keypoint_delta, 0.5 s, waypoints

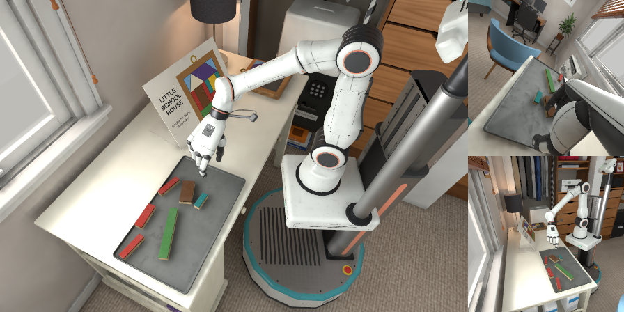R -60 899 650, -1 100 -2, -56 -2 -83, 42, tips 22 22 177, 21 111 178, 9 61 105, -14 57 94, -30 56 84. Base. Camera 1760, 2 79 61, 100 -3 0

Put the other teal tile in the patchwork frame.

R467515398495500503509502505t500500500i500501500m501500500r500500500l501500499
